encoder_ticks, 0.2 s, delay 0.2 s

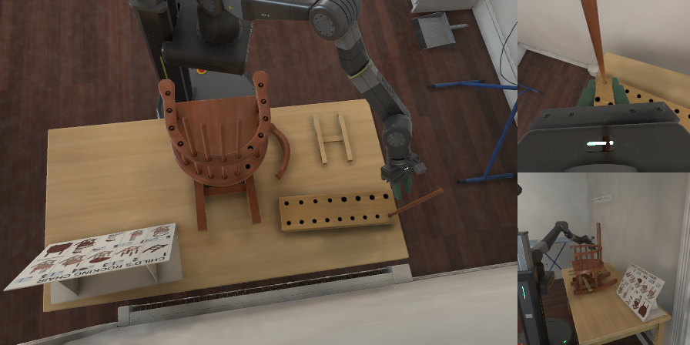R joints 31 70 47 -30 27 43, 721 -528 215, 41 -51 -76, -78 -62 0, 30. Torso joints 452. Base. Camera 231 -891 1303, 3 32 -95, 99 12 7
2405,2845,2585,1702,2351,2538,30,452,0,0,2048

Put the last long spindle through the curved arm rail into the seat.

2406,2870,2530,1740,2374,2495,30,452,0,0,2048
